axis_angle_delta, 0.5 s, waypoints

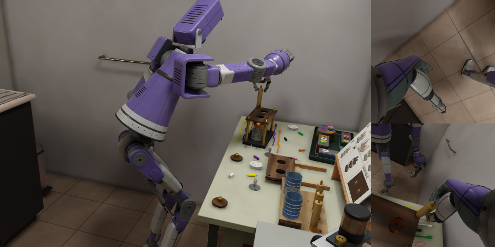R 575 33 1015, 0 1 -100, -56 83 1, 33, tips 15 23 124, 24 70 125, 6 70 125, -10 40 66. L 17 366 485, -53 -61 -59, -30 -52 80, 96, tips 15 12 123, 21 -106 124, 4 -106 125, -13 -107 122. Base. Camera -553 -1482 1512, 38 85 -37, 92 -39 5

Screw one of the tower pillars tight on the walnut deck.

right position: 0.1 -0.1 0.0; rotation: -0.35 -0.09 -0.93 1.0; gripper: 1.7; thumb: 0.0 0.7 0.0; index: 0.0 -0.9 0.0; middle: 0.0 -0.9 0.0; ring: 0.0 0.1 -0.1
left position: 0.0 0.0 0.1; rotation: -0.88 -0.46 -0.12 0.2
base: 0.0 0.0 0.0
